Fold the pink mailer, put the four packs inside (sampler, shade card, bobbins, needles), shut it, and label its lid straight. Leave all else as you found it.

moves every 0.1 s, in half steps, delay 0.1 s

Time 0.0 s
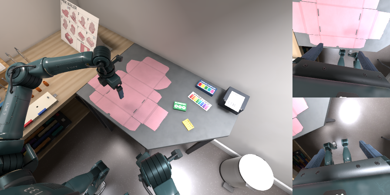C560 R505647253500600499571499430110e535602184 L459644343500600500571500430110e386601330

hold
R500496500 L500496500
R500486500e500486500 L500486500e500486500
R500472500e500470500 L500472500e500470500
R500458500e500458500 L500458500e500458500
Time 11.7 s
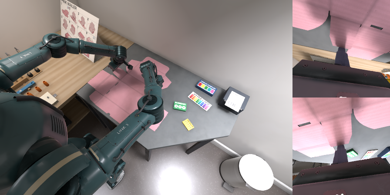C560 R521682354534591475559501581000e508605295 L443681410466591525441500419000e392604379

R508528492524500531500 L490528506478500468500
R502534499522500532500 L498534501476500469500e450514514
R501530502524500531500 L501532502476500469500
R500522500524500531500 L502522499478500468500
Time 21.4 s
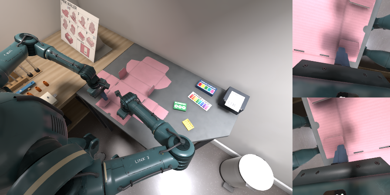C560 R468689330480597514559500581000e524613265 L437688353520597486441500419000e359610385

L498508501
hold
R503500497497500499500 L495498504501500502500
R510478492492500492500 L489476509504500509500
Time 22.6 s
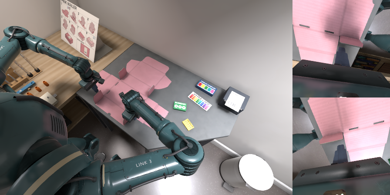C560 R483680320500600500559500581000e528604262 L422679364500600500441500419000e354602386

hold
hold
hold
R498502501
L500502500
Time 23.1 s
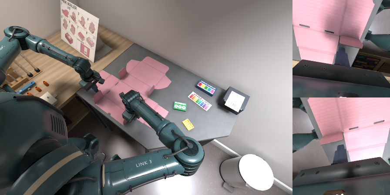C560 R483680320500600500559500581000e528604262 L422679364500600500441500419000e354602386

hold
hold
hold
R542502487 L476502536
R585506476 L451506574e439488493
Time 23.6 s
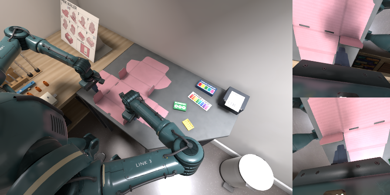C560 R483680320500600500559500581000e527604262 L422679364500600500441500419000e354602386

R604510474 L443510593e433484491
R603514483 L450514594
R604520494 L461520598
R603526503 L470526599
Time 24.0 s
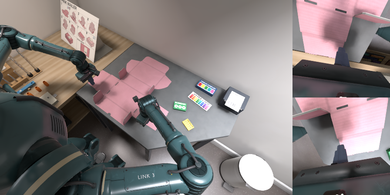C560 R502682315500600500559500581000e530602249 L412681381500600500441500419000e342599384

R601530508 L476530599
R593530509500500500500 L481532590
R557530507e498504512 L489530557
R519528505 L499526520502500499500
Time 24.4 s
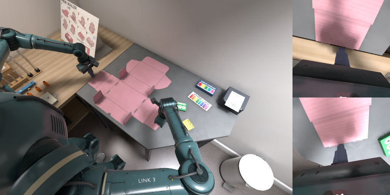C560 R524688317499600500559500581000e530604247 L406688401500600499441499419000e341602383

R496516506 L507516497
R487508510 L513506490
R480508515 L520506485
R476506516500500500500 L522504485500500500500
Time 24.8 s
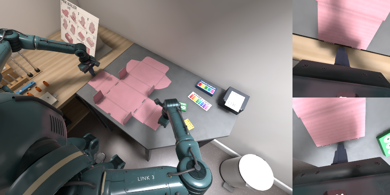C560 R526691317501600500559500581000e530604249 L407690404500600500441500419000e343603384

R483500511495500493500 L518498486505500507500
R488492507490498487500 L511490491510500513500
R490486506487498484500 L510484494513500516500e536484509
R488480507487500484500 L510480494513500516500
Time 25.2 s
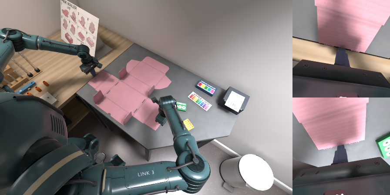C560 R524690319508599494559500581000e529604254 L408690403492600506442500419000e348602385

R489480509488500481500 L511478491514500518500
R488480507485500480500 L511478491515502520500
R486478508485498478500 L513478490515502522500
R487476510484498476500 L513476488516500524500
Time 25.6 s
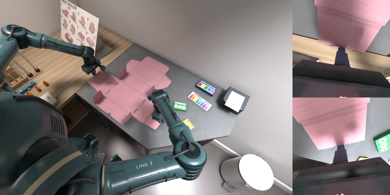C560 R524687319522596484559500581000e528603260 L409686403479596516442500419000e354600386

R487476510482500477500 L514476488516500524500
R489476509485500480500 L511478491515500520500
R501488497500500500500 L496488502500500500500
R516500487515500520500 L484500513485500480500
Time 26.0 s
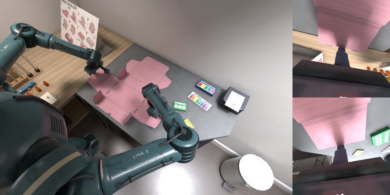C560 R523681320539588471559501581000e525601269 L410681402461588528441500419000e363598386

R519514483523500529500e524492427 L480514515479500470500
R511526491524500531500 L486526508478502468500
R507530495524500531500 L493530505476500469500
R506526498523500529500 L495526504479500470500
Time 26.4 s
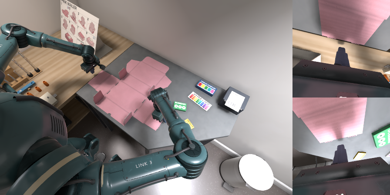C560 R526684317522596484559500581000e529601259 L407684404478596516441500419000e352599386

R504518498522500528500 L497518503481500471500
R502512499518500523500 L498512501484500476500e466502492
R500506500510500513500 L498508501490500487500
L500502500496500495500
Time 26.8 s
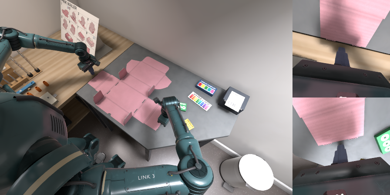C560 R527689317501600500559500581000e530603248 L406688404499600501441500419000e342601384

hold
L500500500
R500502500 L500502500
R500512500 L502512499
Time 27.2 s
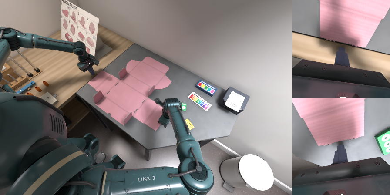C560 R526689317500600500559500581000e530603248 L406688404500600500441500419000e342601384

R498520501 L504520498
R492516506 L508516494
R487508510 L511506491
R480508515 L518506486
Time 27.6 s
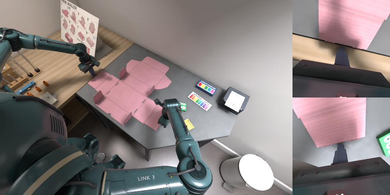C560 R526691317501600500559500581000e530604248 L407690404500600500442500419000e343602384

R478506515 L520504485500500500500
R483500511495500493500 L516498487505500507500
R490492506488500486500 L508490494511500515500
R490486506486498482500 L510484494514502518500
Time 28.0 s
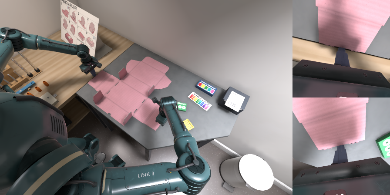C560 R524690319507600494559500581000e529604253 L408690403493600505442500419000e347602385

R490482508489498483500 L512480493514502518500
R489480509488498481500 L511480491514502518500
R487480510485500480500 L513478490514500518500
R487478510485500480500e489486548 L513478490515500520500
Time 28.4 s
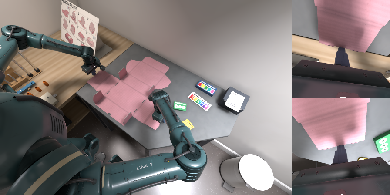C560 R524687319521597485559500581000e528603258 L409686403480597515441500419000e352601386

R485476511485498480500e486488551 L515476489515500522500
R483476511482498477500e482492555 L516476487516502524500
R483476511482500477500e479492559 L518476486515502522500
R482476514489500485500 L520478485511500515500e547490498
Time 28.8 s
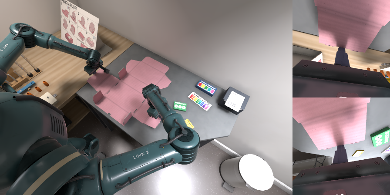C560 R522681320540587471559500581000e525600272 L410681401460587529441500419000e365598386

R480478515496498495500 L520478485505500507500e530488499
R480480515506498508500 L522478485494502492500e496488502
R480484515515498520500 L520484485485502480500e471486503
R481486512520500528500 L517488489480500472500
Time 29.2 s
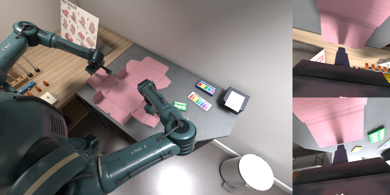C560 R519677322538589473558500581000e525598272 L413677399463589528441500419000e366596386

R488488507521502530500 L512488493476500469500
R490492506524500531500 L510492492476500469500
R490494508524500531500 L510494492476500469500
R490496508522500532500 L510496492478500468500
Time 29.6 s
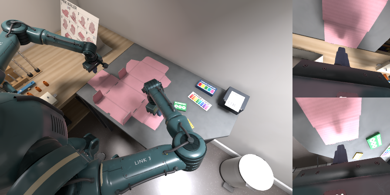C560 R517675324516598488559500581000e528598261 L416675397484598512442500419000e354595386

R487496510521500530500 L513496490479500470500
R478494515522500528500 L521492487480500472500
R472492520520500527500 L529490481480500473500
R469492524511500517500 L531492476489500483500
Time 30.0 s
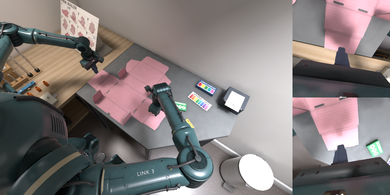C560 R513674327495600503559500581000e530600253 L420673394505600497442500419000e346597385

R470494521 L529494477
R480496515 L522496485
R497500503 L504502498
R520512485499500498500 L480514515501500502500
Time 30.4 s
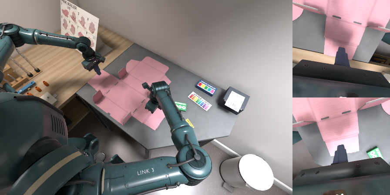C560 R509673330493600505559501581000e529600256 L424672391508600495442501419000e348598385

R540526471498500496500e505500474 L458528530502500504500e476500495
R551540462496500495500e504502472 L448538537502500506500
R554544463495500493500 L447542539505500507500
R551540462494500492500 L447542539506500508500
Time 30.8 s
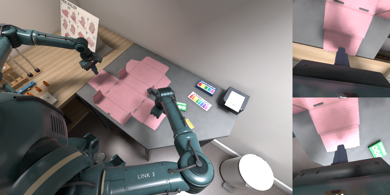C560 R518680323496600502559500581000e530601250 L414679398504600497441500419000e344599384

R548528465495500493500 L452528535506500508500
R535490475 L465490525504500505500
R520450485499500498500 L480450515
R498420501 L502420499
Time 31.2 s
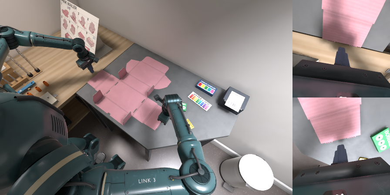C560 R526679318499600500559500581000e531600245 L407678404500600500441500419000e339598383

R483418511 L516416487e496464502
R483442511e501474508 L517442489
R492476506 L508476494
L501496497
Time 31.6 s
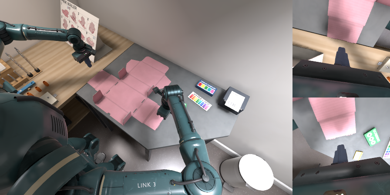C560 R523667319500600500559500581000e531596245 L409666402500600500441500419000e339593383

R500500500 L500500500
hold
R500500500
R502508499 L498508501
R511544495 L487544510
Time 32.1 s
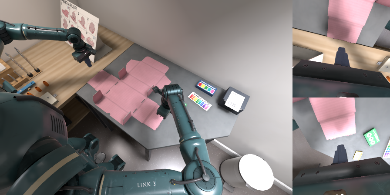C560 R523666319500600500559500581000e531595245 L409666402500600500441500419000e339593384

R520584490500498500500 L475582519
R517606493 L480604515
R506600500 L492602506
R498572501 L500574500
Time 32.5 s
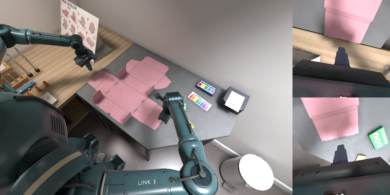C560 R526684318499600500558501582000e530604248 L406683405500600500442500419000e340601383

R498542501 L502542499
R493516505 L508516494
R489508509e499498513 L513506490
R482508514 L518506486
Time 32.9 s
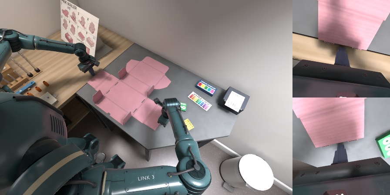C560 R526691318500600500558500581000e530606249 L406690405500600501442500419000e342603384

R480506515 L522506485
R481506512 L516506487
R487506510 L513506490
hold
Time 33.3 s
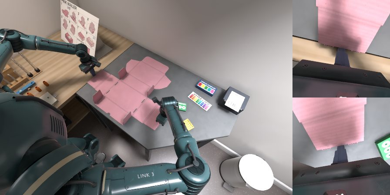C560 R524691320501600500558500581000e529605251 L408690403499600501442500419000e344603384

hold
R488502507499500498500 L511500491500500500500
R489498509496500495500 L511496491502500504500
R489496509496498495500 L511494491504500505500
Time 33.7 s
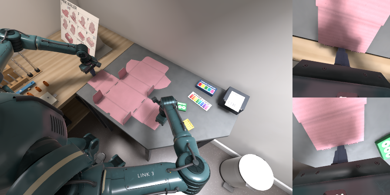C560 R524691320504600497559500581000e529605252 L408690403497600502442500418000e344603384

R489494509497498497500 L513492490504500505500
R486490508496498495500 L513488490504500505500
R486488508494500492500 L513488490505502507500
R486486508494498490500 L513486490506502510500e524488505
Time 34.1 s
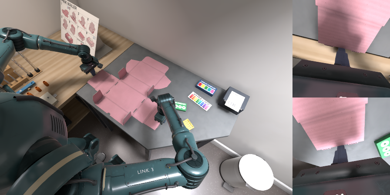C560 R524689320511599492559500581000e529604255 L408689403490599508442500418000e347602385

R487486510494498490500 L513486490506502510500e531486507
R487490510 L513490490504500505500e521492504
hold
R489498509502498504500
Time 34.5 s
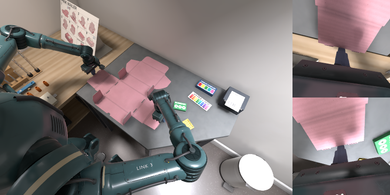C560 R524688320517598488558500581000e529603258 L408687403483598512443500418000e351600386

hold
hold
R487492510496500495500 L513492490504502505500
R487484510489500485500 L515486489511502515500
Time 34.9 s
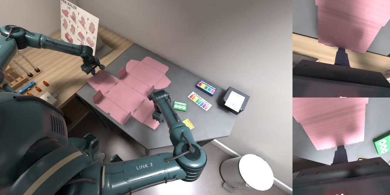C560 R524687320519597486558501581000e528603260 L408686403481597514442501418000e352600386

R485480511487498479500 L517482489513502521500
R484480513485498480500 L516480487513502521500
R484482513486500482500 L518480486514500518500
R482482514486500482500 L518482486514500518500
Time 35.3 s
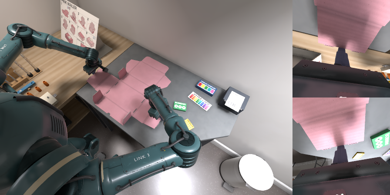C560 R523683320535590474559500581000e525602269 L409682402464590526442500418000e362599386

R482482514488498481500 L518484486511502517500
R482484514489498485500 L520484485511502515500
R482484514491498489500 L518486486507500512500
R485486511495498493500e487492527 L515488489505500507500
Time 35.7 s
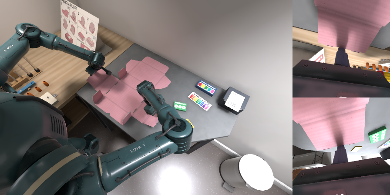C560 R521679322548581466559500581000e522602278 L411678401452581534442501418000e371599386

R500492500505498507500e508486488 L500494500495502493500
R514498488515500520500e526488448 L485498511485502480500
R521510483520500528500e532492431 L476510516480500473500
R520524485521500530500 L478522515479500470500
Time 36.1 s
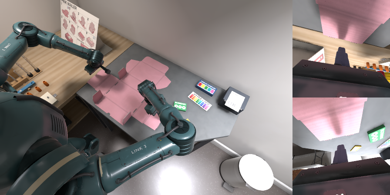C560 R523678320542586470558500581000e524600274 L409678402459586530442500419000e367597386

R514534492522500532500 L486534508476500469500
R508534494524500531500 L492534506476500469500
R507530495524500531500 L493532505478500468500
R505526496521500530500 L495526504479500470500
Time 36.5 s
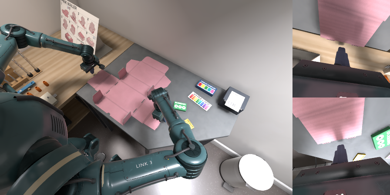C560 R526686318518598487558500582000e529602257 L406685404482598513442500419000e349600385

R504520498520500528500 L497520503480500472500e455504490
R502514499519500525500 L499514503482500473500
R500506500513500516500 L498506501489500483500
R500502500
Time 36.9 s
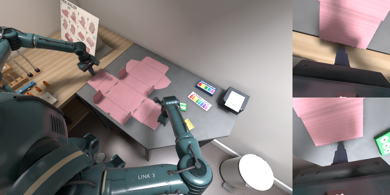C560 R526689318501600499558500582000e530604250 L405688405500600501442500418000e342601384

hold
hold
R496510502 L504510498
R493518503 L507518495
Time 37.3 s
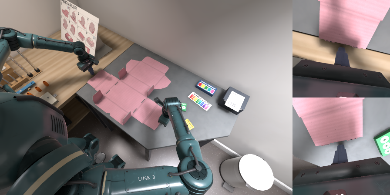C560 R526690318500600500558500582000e530604249 L406689405500600500442500419000e341602384

R490514506 L510514494
R489504509 L511504491
R486504512 L515502489
R482504514 L515502489
